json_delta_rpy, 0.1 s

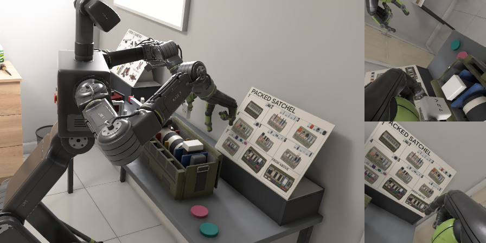R 422 -351 363, 17 3 -98, 97 17 17, 41, tips 15 8 124, 15 85 126, 6 44 74, -10 41 66, -22 39 59. L 409 -60 314, 33 6 -94, -20 98 0, 20, tips 15 -22 124, 14 -70 125, 6 -45 63, -10 -42 56, -22 -42 51. Base. Camera -71 -1359 814, 31 87 -38, 95 -29 12

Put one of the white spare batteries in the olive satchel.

{"right": {"position": {"x": 0.8, "y": -1.0, "z": -0.6}}, "left": {"position": {"x": 0.8, "y": -0.9, "z": -0.3}, "rotation": {"roll": 0.1, "pitch": 0.1, "yaw": 0.0}, "grip": 0.05}, "base": {"forward": -9.9, "left": 11.9, "turn_left": -0.1}}
